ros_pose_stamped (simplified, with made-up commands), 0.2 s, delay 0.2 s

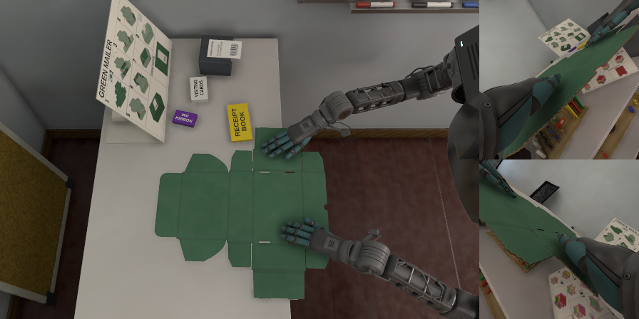R 495 -182 741, 33 15 -93, 84 40 36, 26, tips 55 104 74, 26 140 101, 2 150 106, -18 143 100. L 448 135 742, 32 -15 -94, -85 39 -35, 27, tips 55 -104 75, 27 -141 100, 6 -149 106, -17 -142 100. Base. Camera 662 544 2147, 0 -44 -90, -100 0 0
right_pose: {position: {x: 0.4954, y: -0.1816, z: 0.7407}, orientation: {x: 0.524, y: 0.832, z: 0.153, w: 0.099}}
right_gripper: {position: 0.0264}
right_thumb: {thumb_x: 0.0554, thumb_y: 0.1038, thumb_z: 0.0741}
right_index: {index_x: 0.0260, index_y: 0.1404, index_z: 0.1008}
right_middle: {middle_x: 0.0017, middle_y: 0.1499, middle_z: 0.1060}
right_ring: {ring_x: -0.0177, ring_y: 0.1432, ring_z: 0.0999}
left_pose: {position: {x: 0.4477, y: 0.1352, z: 0.7425}, orientation: {x: -0.532, y: 0.828, z: -0.151, w: 0.093}}
left_gripper: {position: 0.0266}
left_thumb: {thumb_x: 0.0552, thumb_y: -0.1036, thumb_z: 0.0747}
left_index: {index_x: 0.0272, index_y: -0.1412, index_z: 0.0998}
left_middle: {middle_x: 0.0062, middle_y: -0.1491, middle_z: 0.1064}
left_ring: {ring_x: -0.0172, ring_y: -0.1422, ring_z: 0.1001}
base: {forward: 0.0000, left: 0.0000, turn_left: 0.000}

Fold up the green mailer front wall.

right_pose: {position: {x: 0.5139, y: -0.1519, z: 0.7838}, orientation: {x: 0.514, y: 0.846, z: 0.121, w: 0.077}}
right_gripper: {position: 0.0291}
right_thumb: {thumb_x: 0.0554, thumb_y: 0.1037, thumb_z: 0.0741}
right_index: {index_x: 0.0271, index_y: 0.1428, index_z: 0.0978}
right_middle: {middle_x: 0.0038, middle_y: 0.1534, middle_z: 0.1023}
right_ring: {ring_x: -0.0177, ring_y: 0.1454, ring_z: 0.0977}
left_pose: {position: {x: 0.4409, y: 0.1311, z: 0.7812}, orientation: {x: -0.515, y: 0.831, z: -0.180, w: 0.104}}
left_gripper: {position: 0.0291}
left_index: {index_x: 0.0272, index_y: -0.1422, index_z: 0.0978}
left_middle: {middle_x: 0.0048, middle_y: -0.1531, middle_z: 0.1023}
left_ring: {ring_x: -0.0172, ring_y: -0.1442, ring_z: 0.0981}
base: {forward: 0.0001, left: 0.0000, turn_left: 0.000}
